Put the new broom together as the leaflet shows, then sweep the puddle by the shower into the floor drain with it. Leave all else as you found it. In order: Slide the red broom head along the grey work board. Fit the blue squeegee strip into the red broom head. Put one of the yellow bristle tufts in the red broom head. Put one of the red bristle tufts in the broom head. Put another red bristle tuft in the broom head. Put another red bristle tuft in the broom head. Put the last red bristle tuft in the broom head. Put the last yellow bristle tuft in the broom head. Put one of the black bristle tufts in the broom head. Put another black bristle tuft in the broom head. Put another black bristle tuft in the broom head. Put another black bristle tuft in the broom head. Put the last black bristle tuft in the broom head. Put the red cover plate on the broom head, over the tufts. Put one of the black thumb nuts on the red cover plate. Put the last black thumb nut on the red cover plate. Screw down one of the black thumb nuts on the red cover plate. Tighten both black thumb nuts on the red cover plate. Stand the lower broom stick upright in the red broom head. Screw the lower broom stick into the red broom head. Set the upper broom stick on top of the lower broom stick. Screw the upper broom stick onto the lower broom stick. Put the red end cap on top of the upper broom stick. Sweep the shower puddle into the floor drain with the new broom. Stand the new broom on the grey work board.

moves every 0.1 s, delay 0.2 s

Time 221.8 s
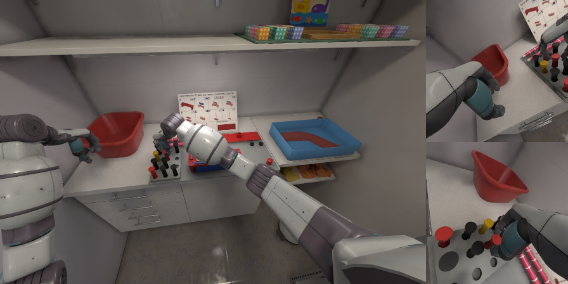C542 R432648391500600500424500565029t521532653i530582654m506582654e550621323 L367617357500600500513500401043t521474653i530411655m506410654e383640251 E492542

Rt500499500i500501500m500496500
Rm500496501
R500500500m500496501
Rm500495500
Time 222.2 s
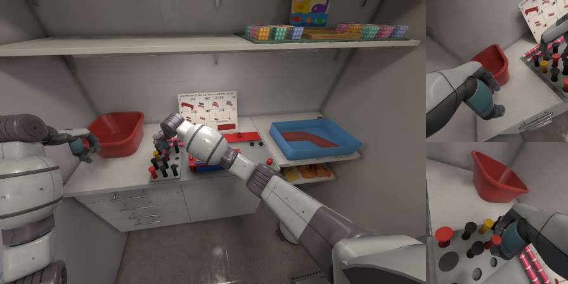C542 R432647391500600500424500565026t521533653i530581655m506577654e550621323 L367617357500600500513500401043t521474653i530411655m506410654e383640251 E492542

Rm500494499
Rm500494499
Rm500495500
Rm500496500
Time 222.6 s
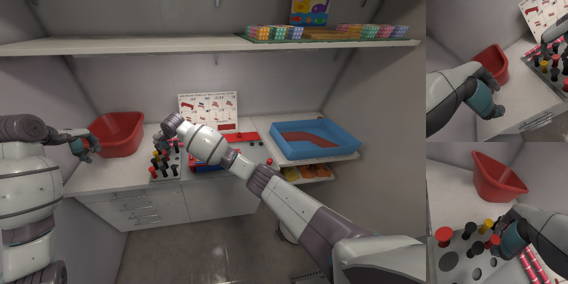C542 R432647391500600500424500565024t521532653i530582655m506571654e550621323 L367617357500600500513500401043t521474653i530411655m506410654e383640251 E492542

Rt500501500i500499500m500501500
Rt501514497i500491498m500497498
Rt500502500i500498500m500499500
Rt501506499i500496499m500499500
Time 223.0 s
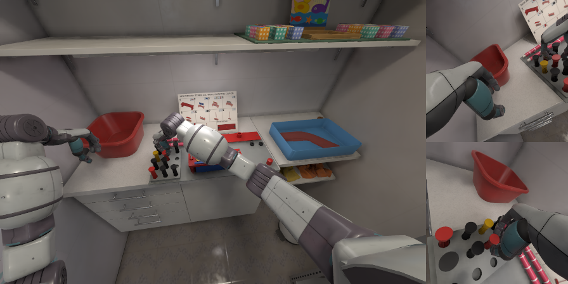C542 R432647391500600500424500565019t521534653i530581655m506567654e550621323 L367617357500600500513500401043t521474653i530411655m506410654e383640251 E492542

Rt502518495i500487496m500496498
Rt504531490i500479493m501492496
Rt504532488i499477491m501491495
Rt504532488i499475491m501493497
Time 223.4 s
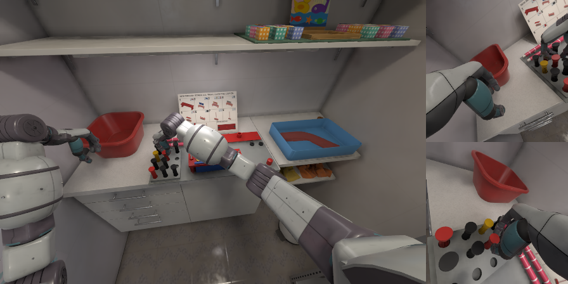C542 R432647391500600500424500565016t521537652i530581655m506565653e550621323 L367617357500600500513500401043t521474653i530411655m506410654e383640251 E492542

Rt505531489i498473490m500496499
Rt505528490i499474491m500499500
R500498500t504521493i498478493m500502501
R500489500
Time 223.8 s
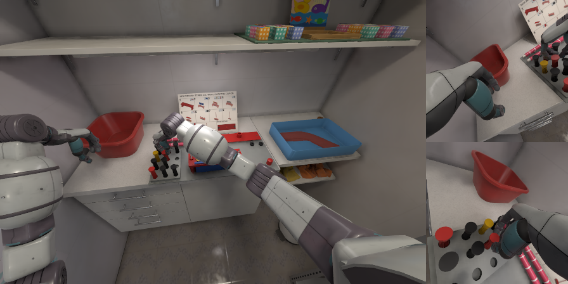C542 R432647391500600500424500565011t520539652i530582655m506559651e550621323 L367617357500600500513500401043t521474653i530411655m506410654e383640251 E492542

R499477500t505521494
R499468499
R499463499
R500456500
